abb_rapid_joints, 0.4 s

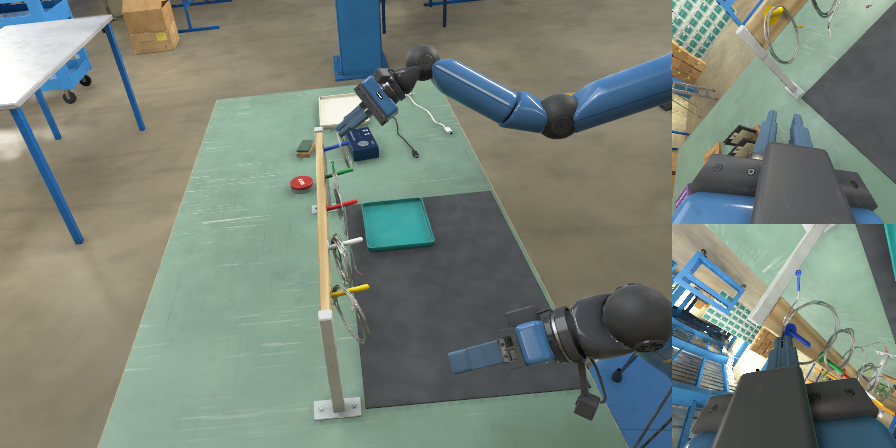R joints 5 59 61 25 -66 106, 881 -198 1084, 80 32 -51, -60 47 -65, 1. L joints 25 28 110 28 -83 -70, 675 378 1014, 86 -11 -50, -45 -61 -65, 22. Torso joints 558. Camera 755 860 1614, 12 -80 -59, -99 -8 -9
T_ROB_R: MoveAbsJ [5.0,59.4,61.0,25.1,-65.9,106.3], vmax, fine, tool0;
T_ROB_R: g_MoveTo 1.3;
T_ROB_L: MoveAbsJ [24.8,27.7,109.7,27.6,-82.5,-69.5], vmax, fine, tool0;
T_ROB_L: g_MoveTo 22.2;
Set_torso [557.5];

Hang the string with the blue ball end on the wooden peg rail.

T_ROB_R: MoveAbsJ [5.5,59.4,56.0,26.6,-61.3,103.5], vmax, fine, tool0;
T_ROB_R: g_MoveTo 0.2;
T_ROB_L: MoveAbsJ [24.9,27.7,109.7,27.7,-82.5,-69.6], vmax, fine, tool0;
